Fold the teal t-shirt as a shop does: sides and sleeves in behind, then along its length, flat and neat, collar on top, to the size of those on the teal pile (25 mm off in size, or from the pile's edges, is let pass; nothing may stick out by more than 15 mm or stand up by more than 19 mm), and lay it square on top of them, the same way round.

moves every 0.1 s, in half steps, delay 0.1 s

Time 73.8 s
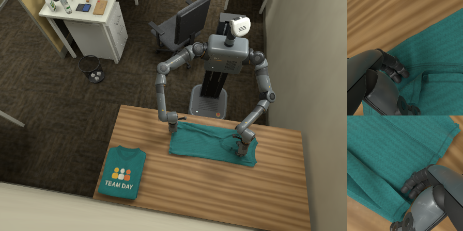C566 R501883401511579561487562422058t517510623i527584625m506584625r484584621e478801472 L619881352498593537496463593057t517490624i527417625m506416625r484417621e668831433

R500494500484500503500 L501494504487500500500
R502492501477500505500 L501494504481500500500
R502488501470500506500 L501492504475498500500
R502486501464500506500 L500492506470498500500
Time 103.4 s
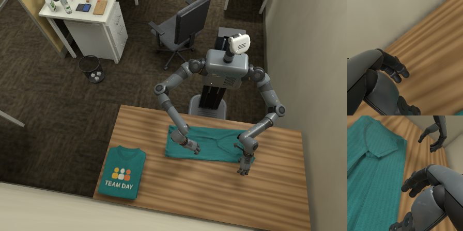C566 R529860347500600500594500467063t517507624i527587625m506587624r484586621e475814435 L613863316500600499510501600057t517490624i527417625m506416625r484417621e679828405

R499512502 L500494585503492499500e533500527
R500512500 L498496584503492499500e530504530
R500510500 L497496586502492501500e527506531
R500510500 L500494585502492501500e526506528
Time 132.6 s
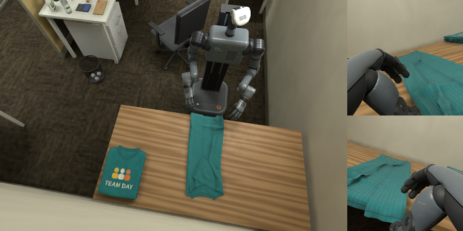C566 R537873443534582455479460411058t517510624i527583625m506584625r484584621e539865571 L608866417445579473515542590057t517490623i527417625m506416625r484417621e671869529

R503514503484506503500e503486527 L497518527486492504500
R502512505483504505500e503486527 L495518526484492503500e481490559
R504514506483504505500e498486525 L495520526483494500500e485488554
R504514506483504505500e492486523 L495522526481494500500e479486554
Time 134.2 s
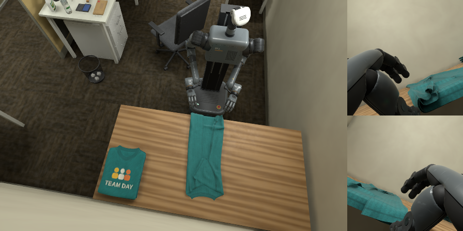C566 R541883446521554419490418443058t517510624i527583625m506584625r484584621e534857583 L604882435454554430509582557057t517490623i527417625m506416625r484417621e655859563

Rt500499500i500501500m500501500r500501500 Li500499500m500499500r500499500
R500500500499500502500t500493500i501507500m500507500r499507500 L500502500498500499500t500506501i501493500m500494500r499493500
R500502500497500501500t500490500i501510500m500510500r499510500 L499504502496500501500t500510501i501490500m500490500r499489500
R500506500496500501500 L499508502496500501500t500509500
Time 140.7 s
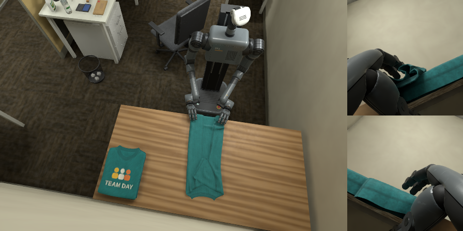C566 R540893417516533407495406466078t517500624i528593625m506594625r483594621e532870552 L592894409455533417506594534078t516501623i528406625m506406625r483406621e649871531

R499500497 L499500497
hold
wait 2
R500502500t500501500i500498500m500498500r500498500 L500502500t500497500i500501500m500502500r500502500
Rt500507500i499492500m500492500r501492500 Lt500492500i499507500m500507500r501508500
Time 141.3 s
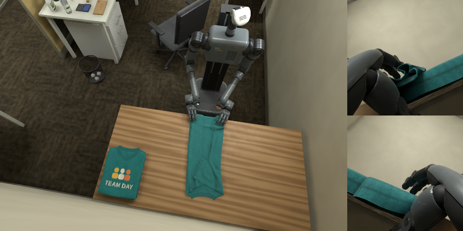C566 R540893417516533407495406466078t517500624i528593625m506594625r483594621e532870551 L592894408455533417506594534078t516501623i528406625m506406625r483406621e649871530

R500502500t500511500i499488500m500488500r501488500 L500502500t500488500i499511500m500512500r501512500
R500504500t500511500i499488500m500488500r501488500 L502502501t500488500i499510500m500512500r501512500
Rt500510500i499489500m500489500r501489500 L502502501t500489500i499510500m500512500r501512500
R502502501t500509500i500495500m500495500r500495500 L500502500t500492500i500504500m500505500r500505500
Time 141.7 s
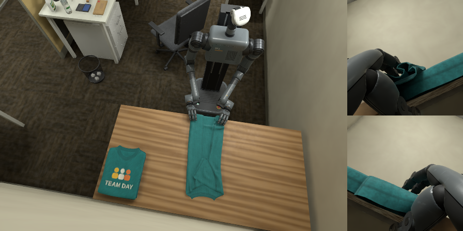C566 R540893417516533407495406466057t517509624i527582625m506582625r484582621e532870551 L592894408455533417506594534056t516489624i527416625m506417625r484417621e649871530

R502502501499500497500t500498500i500499500m500499500r500495500 L500502500t500498500i500505500m500504500r500504500
R500502500t501510498i499492499m500496499r501494500 L500502500t500498500i500504500
R500502500500500500500t502523495i499485497m500491498r501493500 L500504500t501491499i499507499m500504499r501506500
R500504500t502532491i498481495m500488497 Lt502478495i499513497m500508498r501506500
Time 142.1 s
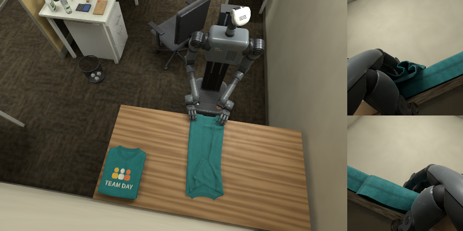C566 R540894417516532407494406467044t517515624i526575625m506577625r485574621e532870550 L592895408455533417506594534043t516483624i526423625m506424625r485424621e649871530

Rt501521495i499487497m500490498r501494500 L500502500t502477495i499514497m500509498r501507500
R500504500t501511498i499490499m500493499r501493500 L500502500t501487497i499508499r501507500
Rt501506499i499493499r500497499 Lt501493499i500504500m500505500r500503499
R500506500t500505499i499494499m500494499r500496499 L500504500502500501500t500495500i500503500r500504499
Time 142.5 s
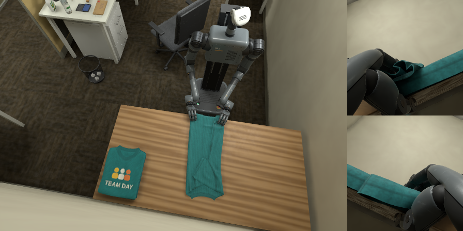C566 R540894417516531406494406467029t517526622i526569624m506572624r485571622e532870550 L592895408455532417506594533028t517475623i526431624m506429624r485428622e649871530

R500508500t500503500i500495500m500495500 Lt500497500i500502500r500503499
Rt500501501i500496500r500498499 L500506500t500498500i500502500r500502499
Rt500500501i500497499 Lt500498500i500501500
Ri500496499 Lt500499500m500504499
Rt500501500r500499500 Li500501500r500501500
Rt500500499i500496500 Lt500499500
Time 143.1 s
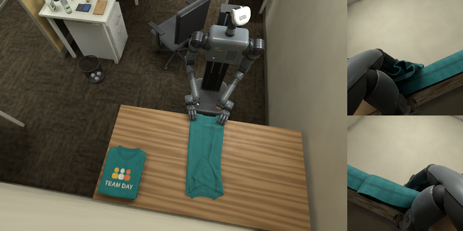C566 R540894417516531406494406468032t517523623i526570625m506572625r485571621e532870550 L592895408454532417506594533031t517477623i526430625m506428625r485427621e649871529

Ri500497500 Lt500501500
R500510500 L500506500
R499510502 L501506503i500501500
R500510506t500499501 L500506506
R503508510 L501506509
R504508514 L502506513i500501500
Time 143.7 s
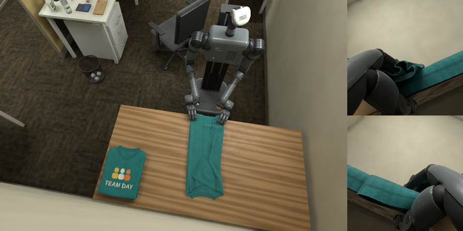C566 R540894418516531406494406468033t517522623i526570625m506572626r485571621e532870550 L592895409455532417506594533032t517478623i526429625m506428625r485427621e649871530

R502508518 L503506516
R502508518 L505506517
R503508516 L503504516m500504499
R502508518 L503504516
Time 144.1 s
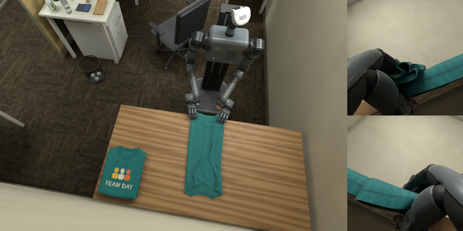C566 R541894421516531406494406467033t517522624i526570625m506572626r485571621e532870553 L593895412455532417506594533033t517478623i526429625m506428625r485427621e650871533

R502508518 L503506516
R502506518 L503504516
R502508518 L503504516
R503508516 L503504516
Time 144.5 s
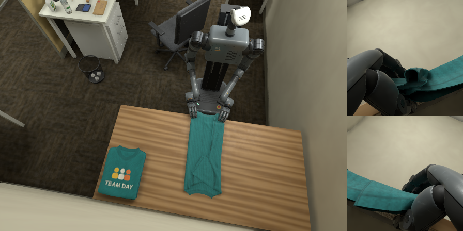C566 R542894424516532406494406467033t517522624i526570625m506572626r485571621e533869556 L593895415454532417506594533032t517478623i526429625m506428625r485427621e651870536

R504506514 L502504513
R503506510 L501504509
R502506507
L501504503
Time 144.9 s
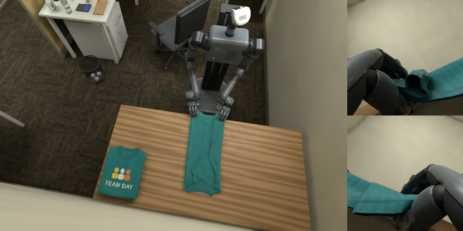C566 R542894426516532406494406467033t517522624i526570625m506572626r485571621e533869559 L594895418454532417506594533032t517478623i526429625m506428625r485427621e651870538

hold
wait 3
R499504502 L499502502
R501500504 L501498504
R501492509 L501490509
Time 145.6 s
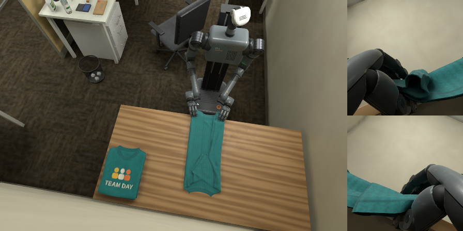C566 R542894427516532406494406467033t517522624i526570625m506572626r485571621e533869559 L594895418454532417506594534032t517478623i526430625m506429625r485427621e651870538

R502484513 L502482511
R503480516 L504478514
R503478516t500501500i500499500 L503478516
R503478516 L503480516t500501500i500497499m500496500r500499500
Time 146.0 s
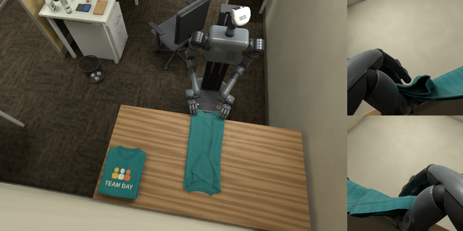C566 R542890429516532407494406466029t517522624i525567625m506567624r485570621e534868563 L594891421454533417506594534030t517478623i526430625m506432624r485428621e652869542

R503480516i500499500m500499500 L503480516t500504500i500495499m500493500r500497500
R504486514t500498500i501507500m500507500r500504500 L504484514i500496500
Rt500497500i501509500m500508500r500505500
Rt500497500i501507500m500507500
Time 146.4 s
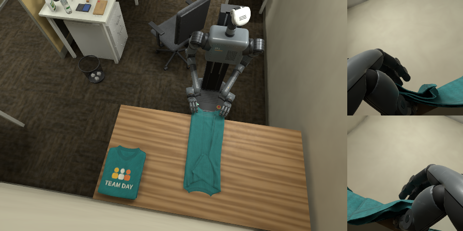C566 R543887433516532407494406466033t517521624i526570625m506570624r485572621e534866567 L595888424454533417506594534039t517481623i526426624m506425624r485425621e653868546

hold
L500500500
hold
Rt500506500i500496500m500496500r500496500 Lt500496500i500504500m500503500r500504500
Rt500507500i500495500m500495500r500495500 Lt500494500i500505500m500504500r500506500
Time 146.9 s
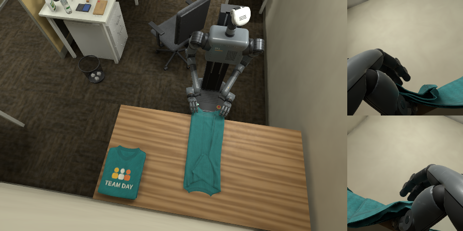C566 R543887432516532407494406467039t517519624i526574625m506575624r485575621e534866567 L595888424454533417506594534039t516481623i526426625m506425624r485425621e653867547

Rt500507500i500495500m500495500r500495500 Li500505500m500504500
Rt500505500i499495500m500495500r500494500 Lt500496500i500505500m500504500r501506500
Rt500504500i499495500m500495500r500495500 Lt500496500i500505500m500504500r501506500
Rt500504500i499494500m500495500r500494500 Li500505500m500504500r501506500
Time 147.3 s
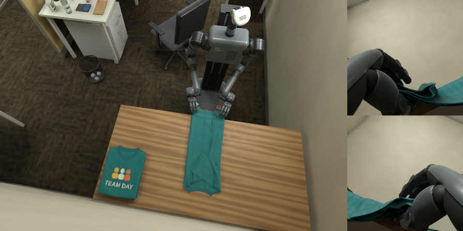C566 R543887432516532407494406467024t517527624i525568625m506568625r486567621e534866567 L595888424454533417506594534027t517475623i525433625m506430624r486433621e653867547

Rt500505500i499494500m500495500r500494500 Lt500496500i500505500m500504500r501506500
Rt500505500i499494500m500495500r501494500 Lt500496500i500505500m500504500r501506500
Rt500505500i499494500m500495500r501494500 Lt500496500i500505500m500504500r501506500
Rt500505500i499494500m500495500r501494500 Lt500496500i500505500m500504500r501506500
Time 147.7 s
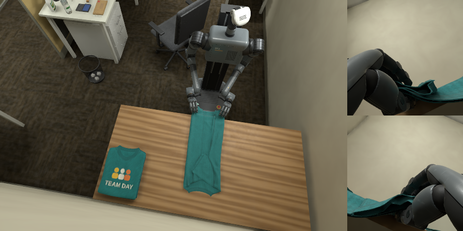C566 R543887432516532407494406466012t517533624i525560625m506562625r486560621e534866567 L595888424454533417506594534017t517471624i525439625m506435624r486440621e653867547

Rt500505500i499494500m500495500r501494500 Lt500496500i499505500m500504500r501506499
Rt500506500i499493500m500495500r501494500 Lt500495500i499506500m500504500r501506499
Rt500506500i499493499m500495500r501494499 Lt500495500i499506500m500504500r501506500
Rt500507499i499492498m500494500r501494499 Lt500495500i499506499m500504500
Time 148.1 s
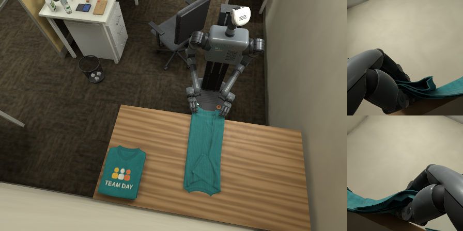C566 R543887432516532407494406467002t517537625i524554626m506556625r487553621e534866567 L595888424454533417506594534007t517466624i524445625m506440624r487448621e653867547

Rt500504499i500495499m500494500 Lt500495500i499507499m500505500r500504500
Rm500493499 Lt500494500m500505500
Rt501516495i499491497m500496497 Lt500497499m500505500
Rt503529489i499485494m500493495 Li500502499m500506499
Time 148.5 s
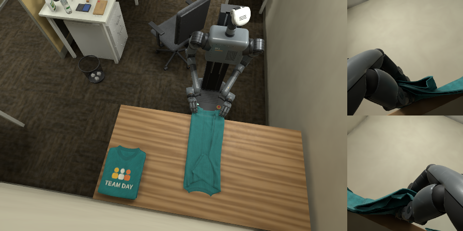C566 R543887432516532407494406467001t516535625i524552625m506552626r487548621e534866567 L595888424454533417506594534003t517465625i524448625m506445625r487452621e653867547

Rt505540481i498479490m500490493 Lm500507499
Rt506540481i498478490 Lt500494498i500503499m500505499
Lt502481494i499510496m500504497
Rm500488494 Lt503469488i499517493m500506495
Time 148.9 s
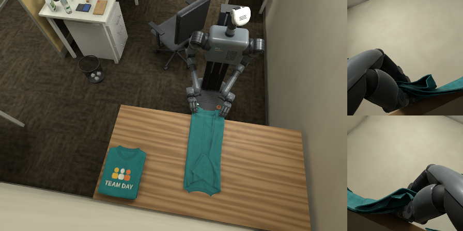C566 R543887432516532407494406466000t516537625i524552625m506553625r487548621e534866567 L595888424454533417506594534002t517466624i524448625m506449625r487453621e653867547

Lt505462482i498521490m500509494
R499500502
R501500503 L501500503
R501500503
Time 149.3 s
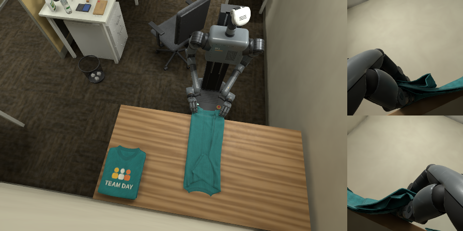C566 R543887433516532407494406466000t516537625i524552625m506553626r487548621e534866567 L595888424454533417506594534000t517464624i524448625m506447625r487453621e653867547

R501500503 L501502503
L499502502
R499502502 L499500502
R499502504 L501500503
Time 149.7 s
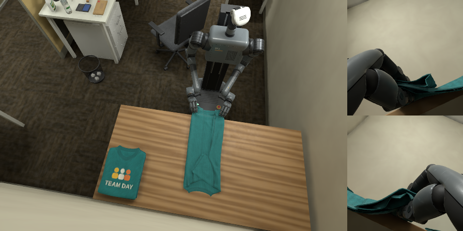C566 R543887433516532407494406467000t516537625i524552625m506553626r487548621e534866568 L595888424454533417506594534000t517464624i524448625m506447625r487452621e653867547

L501500503
R501500503 L501500503
R501500503 L499500502
R501500503 L499500502
